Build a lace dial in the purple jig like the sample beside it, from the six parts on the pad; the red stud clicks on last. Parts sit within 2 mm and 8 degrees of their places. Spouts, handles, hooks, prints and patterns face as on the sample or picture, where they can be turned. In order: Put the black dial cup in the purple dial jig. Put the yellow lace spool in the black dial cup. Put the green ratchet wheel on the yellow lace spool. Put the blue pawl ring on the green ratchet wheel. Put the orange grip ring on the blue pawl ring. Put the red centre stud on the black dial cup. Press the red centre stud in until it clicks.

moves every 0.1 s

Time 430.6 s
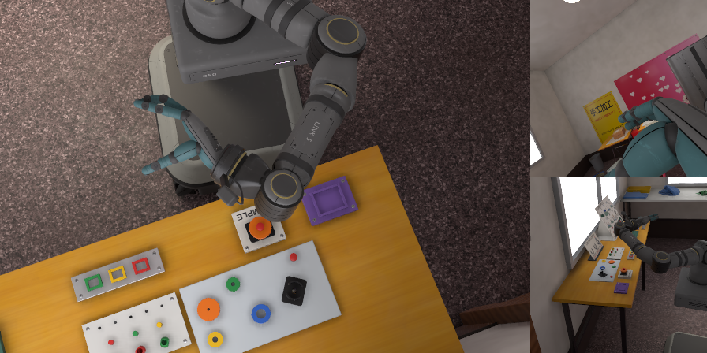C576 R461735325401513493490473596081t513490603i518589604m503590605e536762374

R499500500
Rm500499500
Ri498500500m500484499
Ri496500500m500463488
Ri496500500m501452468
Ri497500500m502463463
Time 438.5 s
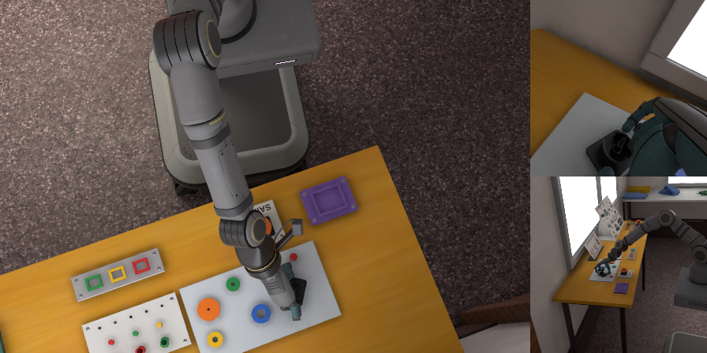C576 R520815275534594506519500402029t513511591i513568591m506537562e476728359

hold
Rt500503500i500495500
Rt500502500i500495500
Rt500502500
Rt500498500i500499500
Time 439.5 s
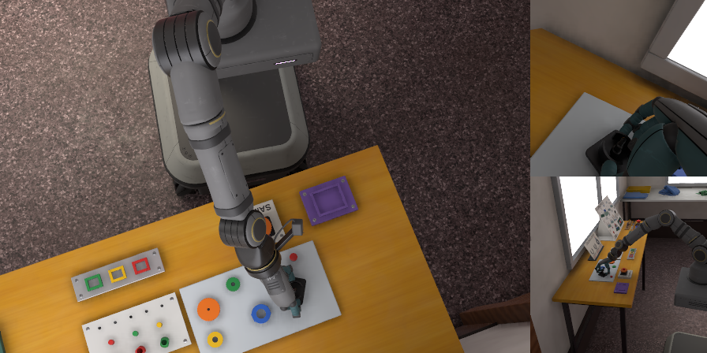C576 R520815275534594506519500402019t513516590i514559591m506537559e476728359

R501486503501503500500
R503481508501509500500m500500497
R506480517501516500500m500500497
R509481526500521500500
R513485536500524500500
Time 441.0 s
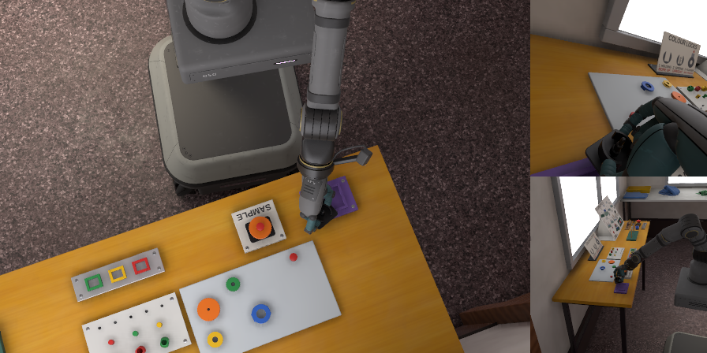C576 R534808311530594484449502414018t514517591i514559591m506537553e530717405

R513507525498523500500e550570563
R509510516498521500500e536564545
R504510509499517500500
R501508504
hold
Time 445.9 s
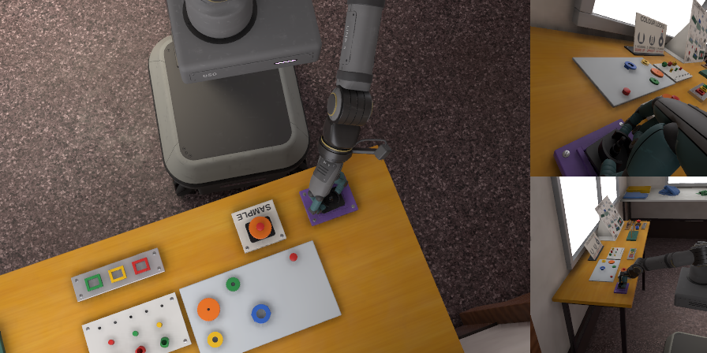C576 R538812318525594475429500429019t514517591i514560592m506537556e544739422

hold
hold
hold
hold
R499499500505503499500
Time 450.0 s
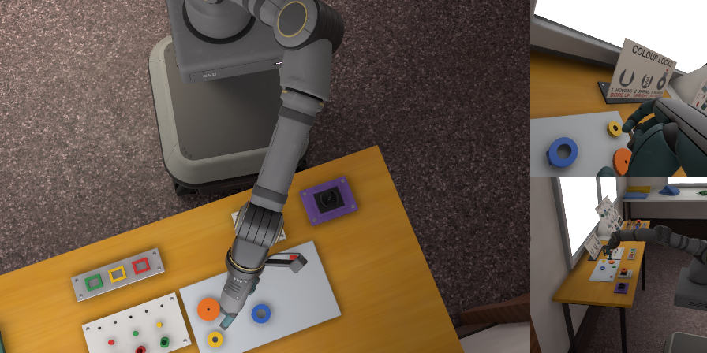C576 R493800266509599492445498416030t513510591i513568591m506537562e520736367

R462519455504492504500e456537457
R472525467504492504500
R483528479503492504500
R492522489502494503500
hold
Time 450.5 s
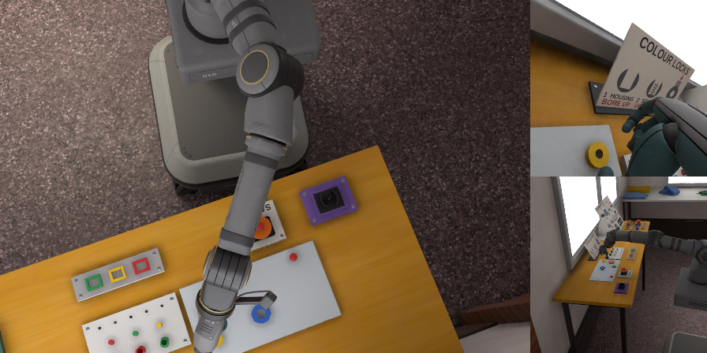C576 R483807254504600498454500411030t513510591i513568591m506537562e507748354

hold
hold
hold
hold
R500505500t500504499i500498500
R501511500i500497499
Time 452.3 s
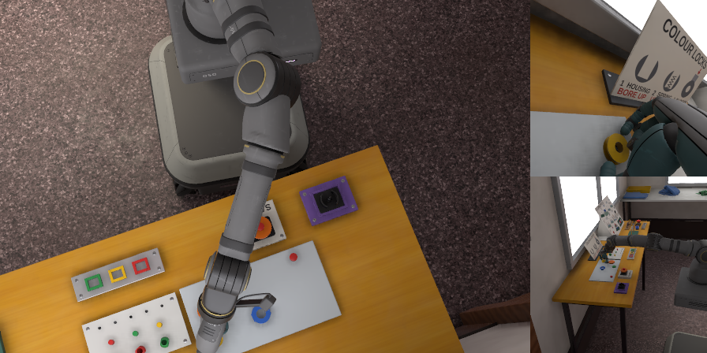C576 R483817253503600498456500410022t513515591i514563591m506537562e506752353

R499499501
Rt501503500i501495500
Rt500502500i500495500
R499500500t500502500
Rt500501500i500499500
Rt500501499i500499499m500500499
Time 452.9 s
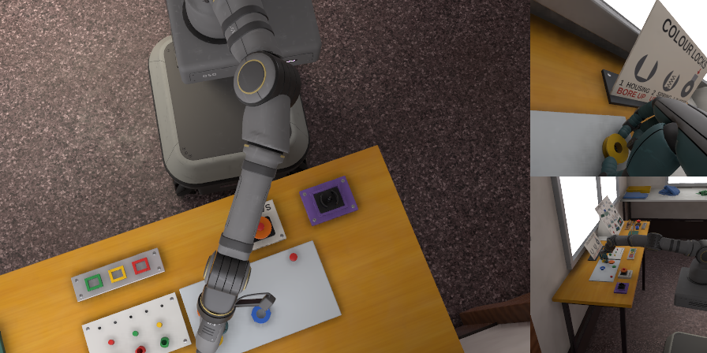C576 R483817253503600498456500410015t514519591i514557591m506537562e506752353

R500499500t500502499i500498499m500500497
R500494500t500503499i501496499
R500487501m500500497
R501477503500497500500m500500497
R505469507500493500500i500496499
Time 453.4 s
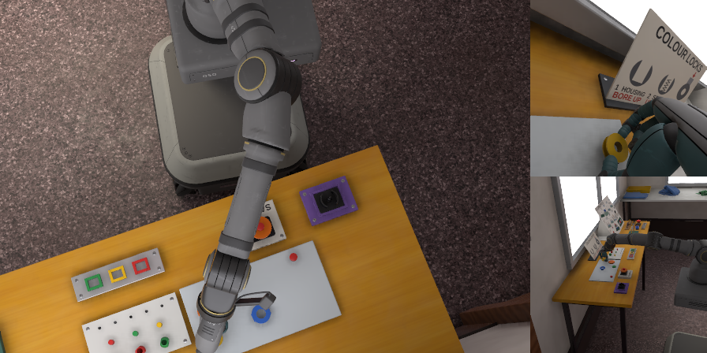C576 R483814253503600498457500410014t514520590i515557591m506537558e507750354

R513463516500489500500t500502499m500500497
R523462528500487500500
R533469540500486500500
R540479549501486500500e524450542
R545489555501486500500e520453545
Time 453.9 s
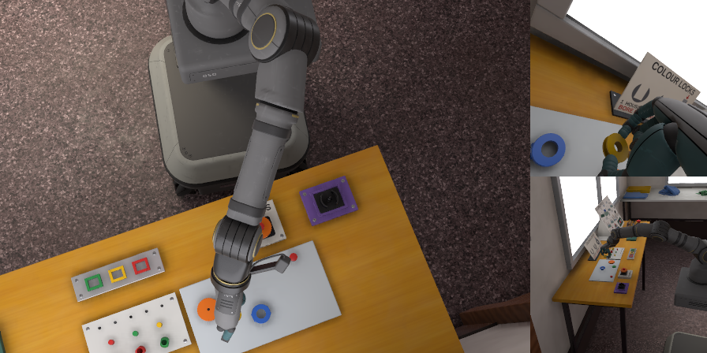C576 R493801265503600498473499404013t514521590i514557592m506537556e512733363

R546495557501485500500e515457546
R547498558501485500500
R547500558501485500500
R547501558501486500500
R546501557501486500500
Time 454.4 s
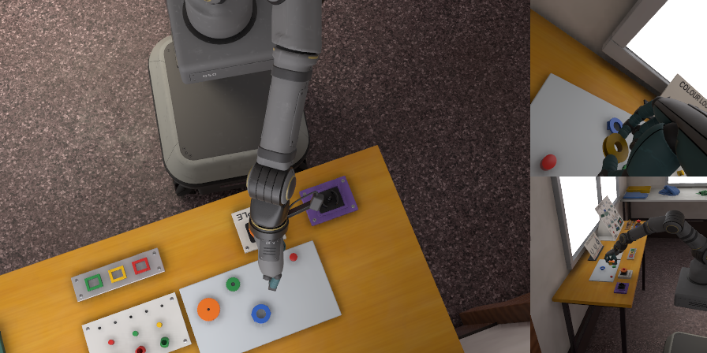C576 R512800287503600499492499400013t514521590i514557592m506537556e516717381

R546500557501486500500
R546500557501486500500
R546502556501486500500
R544505554501485499500
R538510548501485500500
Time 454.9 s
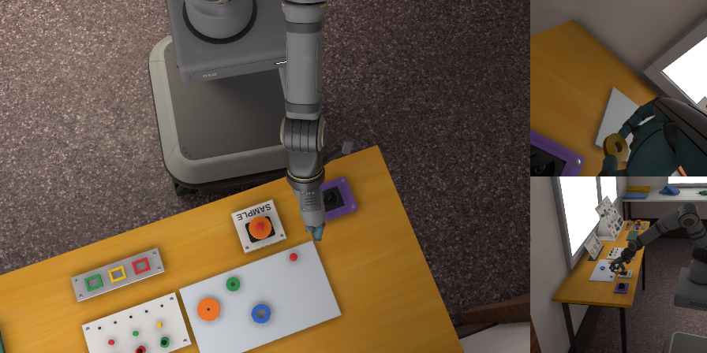C576 R529801309503600500511500401013t514521590i514557592m506537556e514708396

R532514540501486499500
R522518528501487500500
R513519517500489500500
R506514508
hold
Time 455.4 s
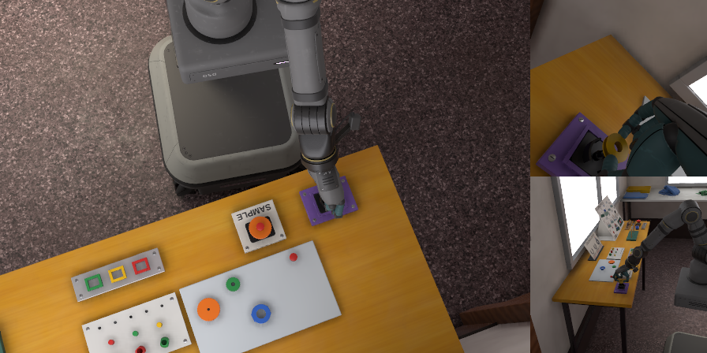C576 R537807318503600500526500403013t514521590i514557592m506537556e509706396

hold
hold
hold
hold
R499500499500500499500
R499501498499499499500
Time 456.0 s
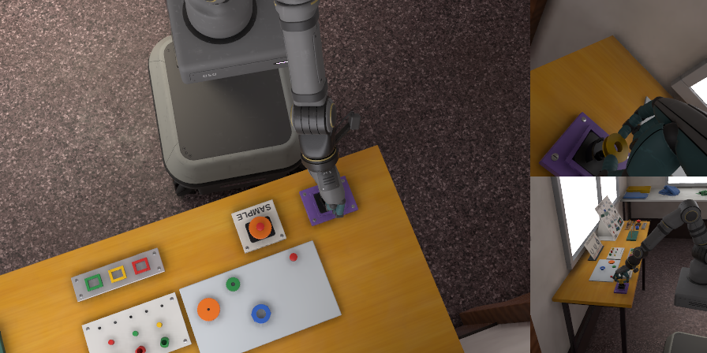C576 R537807318503600500526500404013t514521590i514557592m506537556e508705395

R499503498
R499506499499500499500
R499510500
R499513500
R499514499
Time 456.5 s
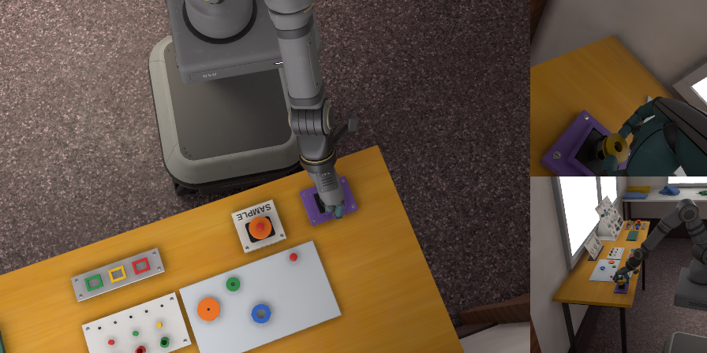C576 R537810318504600499526498404013t514521590i514557592m506537556e505706391

R500514499
R500512500t499501500i501495498
R500510500
hold
hold
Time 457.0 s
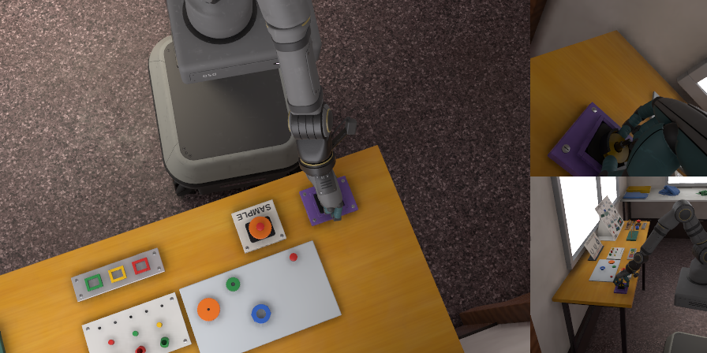C576 R537815318504600499527498404013t514521591i514557592m506537556e504707387

hold
hold
R499501499500500499500i501496499
R499500499500500498500t500501500i500499500
Rt500499500i500501500
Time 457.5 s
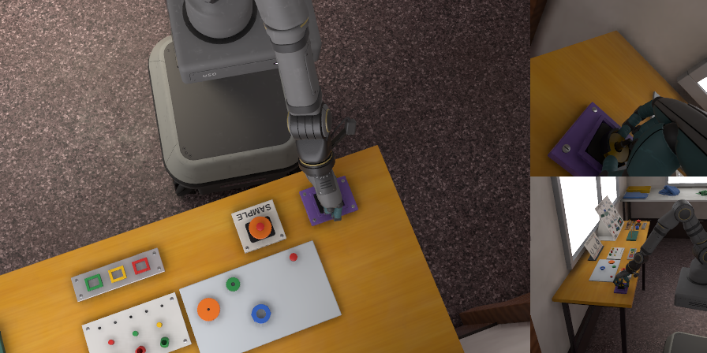C576 R537815318505600499527498404014t514521591i515557592m506537556e503707386

R499498499t500498500i500501500
R499490500t500497500i500502500
R498480499t499497500i499503500
R493468493t499494500i499506500m500500501
R485462486t499496500m500500504
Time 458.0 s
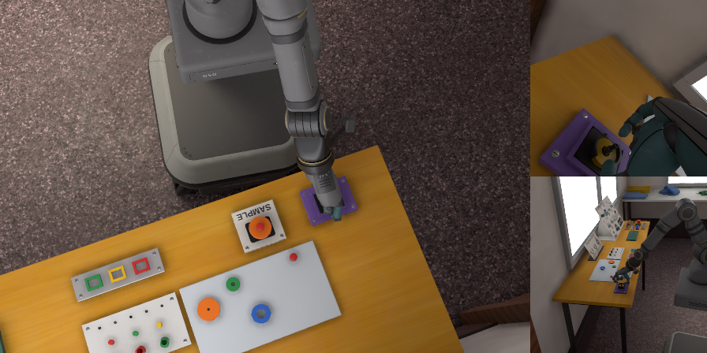C576 R536809317505600499527498404021t513515591i514562592m506537556e502706390

R471465474501501500500t500498500m500500505
R458472463m500500505e491498498
R448483455e487503483
R443491451500501501500e486507474
R442496449500501501500m500500501
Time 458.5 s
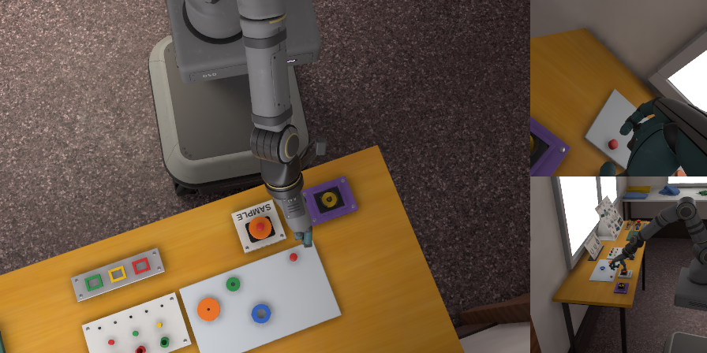C576 R519800303505600500525499403023t513515591i513564592m506537562e499705389

R441499449
R442502449
R442505450500501500500
R448512454
R454518460500502501500
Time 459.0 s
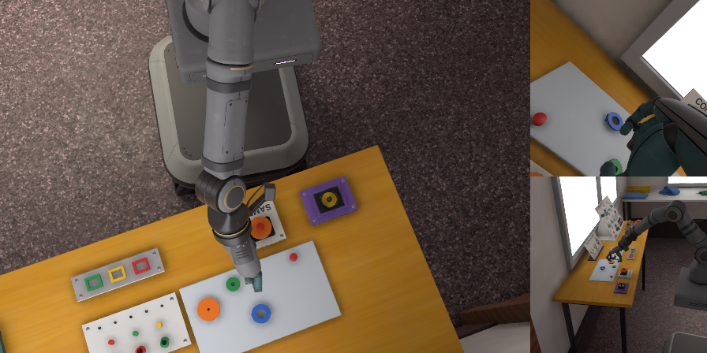C576 R498802284505600501524500403023t513515591i513564592m506537562e494712375

R467524471
R478525482
R489519491500501500500
R495511496
hold
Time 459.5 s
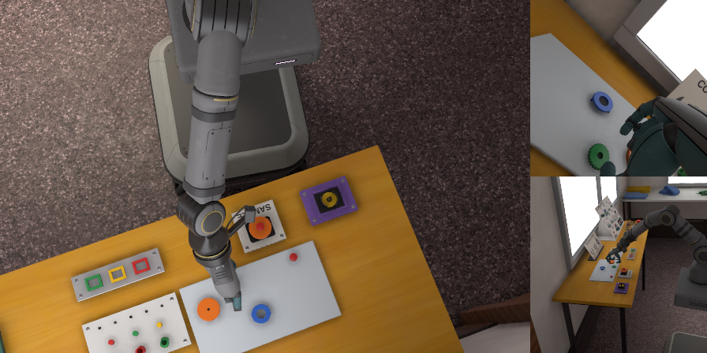C576 R491810278504600501523500403023t513515591i513564592m506537562e490719366

hold
hold
R500506501i500499500
R501511501500500501500t500502500i500497499m500500499
R501516501i500499500m499500500
R501517501i500497499
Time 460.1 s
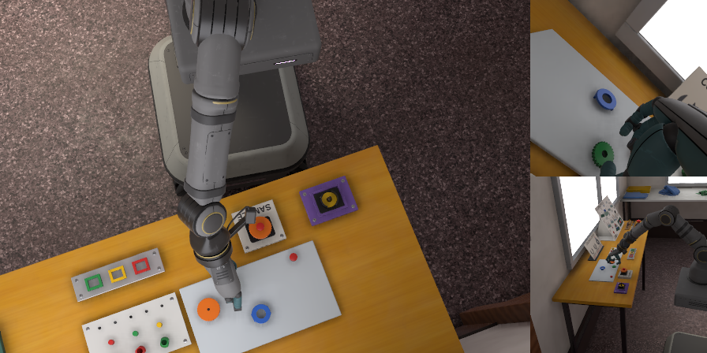C576 R491812278503600501523500403021t513516591i514562591m505537562e490720365

R500515500i500501500m500500501
R500512500
Ri500501500
hold
Rt500499500
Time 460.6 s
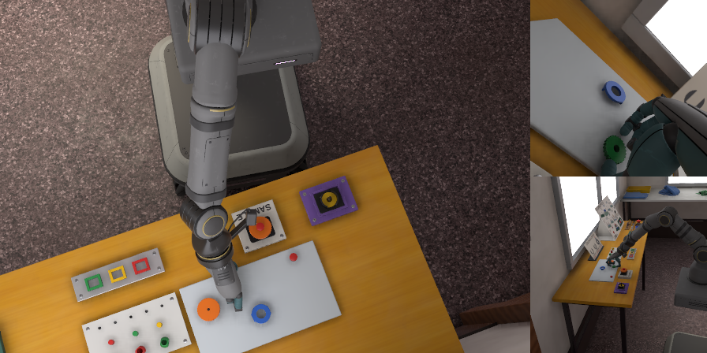C576 R491817278503600501523500403020t513517591i514563591m505537563e488722363

hold
hold
Rt501505500i500495500
hold
hold
Ri500495500
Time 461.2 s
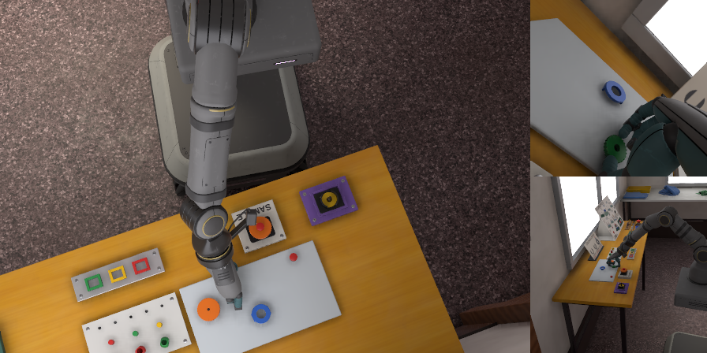C576 R491817278503600501523500403014t514521591i514558591m505537563e488722363

hold
Rt500502500i500495500
Rt500499500i500499500
Rt500501499i500498499m500500498
Rt500504498i501496498m500500497
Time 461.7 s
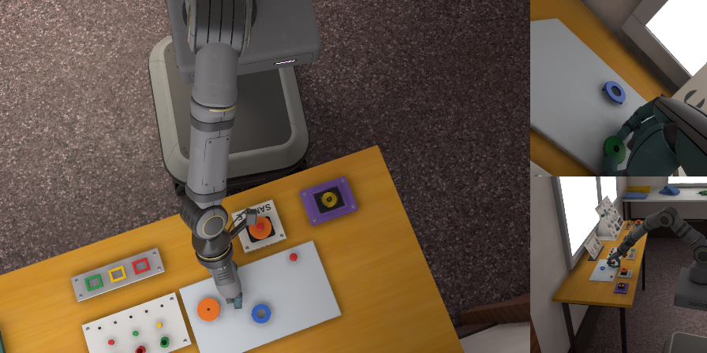C576 R491817278503600501523500403012t514521590i515555591m505537562e488722363

hold
R500497500t501506498i501495498m500500497
R500492500i501494498m500500497
R501484501
R503474503m500500497
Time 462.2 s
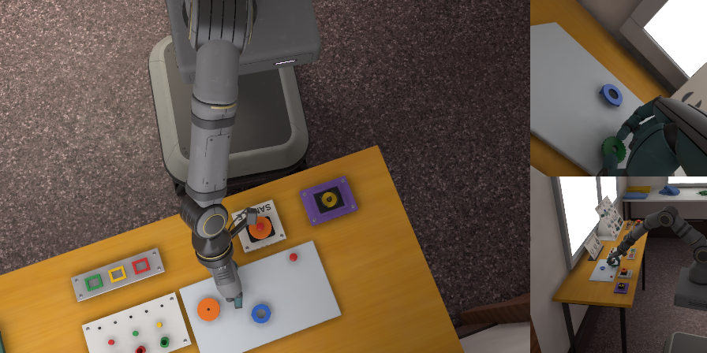C576 R491814278503600501523500403011t515522590i515555592m505537557e489721364

R510466509
R520462518
R532465528500499500500m500500498
R542473537
R549482543
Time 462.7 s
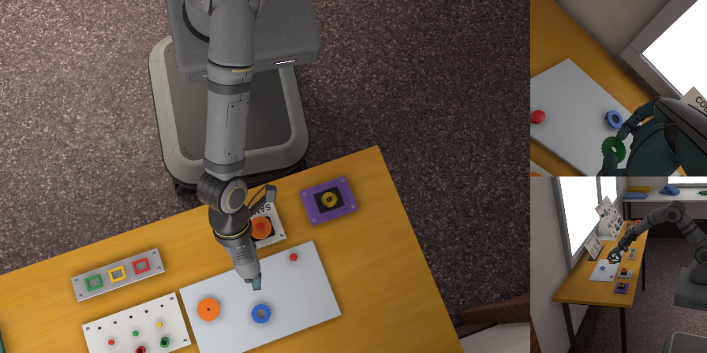C576 R501802287503600501523500403011t515522591i515555592m505537554e494712374

R552491546500499500500m500501498
R554496548
R554499548501498500500
R554501548
R552503546
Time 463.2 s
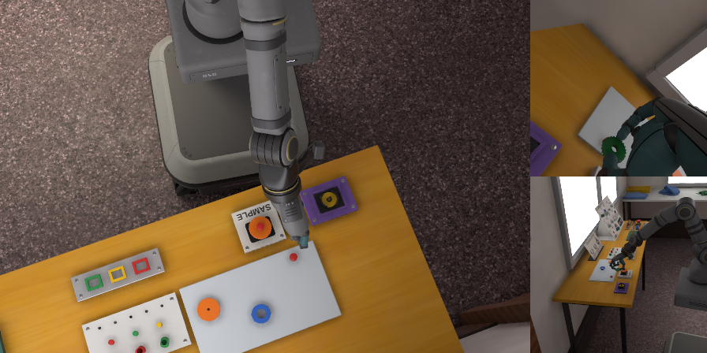C576 R522800305503600501525500403011t515522591i515555592m505538553e500705388

R548506543500499500500
R542510538500499500500
R533513529
R522517519500499500500
R513515511
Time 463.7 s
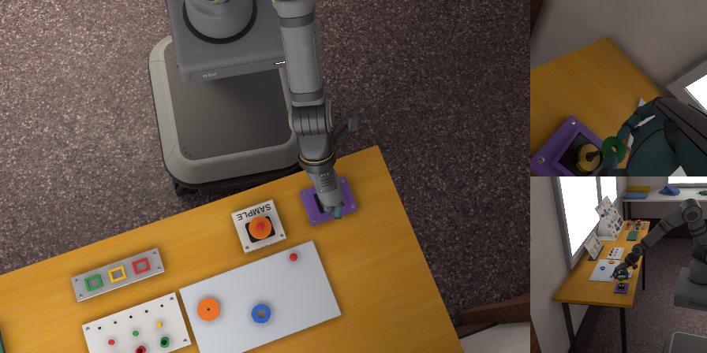C576 R536805317503600501526500403011t515522591i515555592m505538553e507705396

hold
hold
R500502500
hold
Rt499504498
